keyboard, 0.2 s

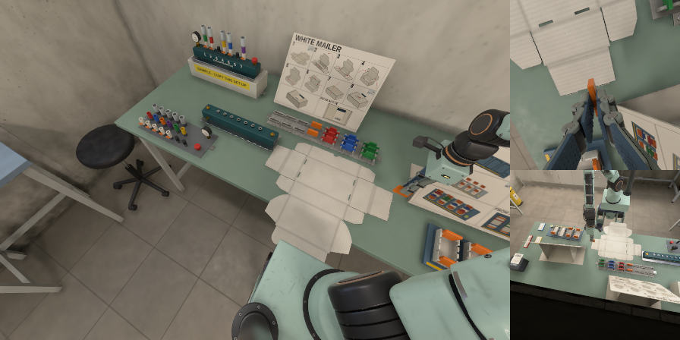R 497 587 282, -1 100 0, 51 1 86, 7. Base. Camera 702, 0 86 51, 100 0 0

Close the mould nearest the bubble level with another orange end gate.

> d32 s35 x7
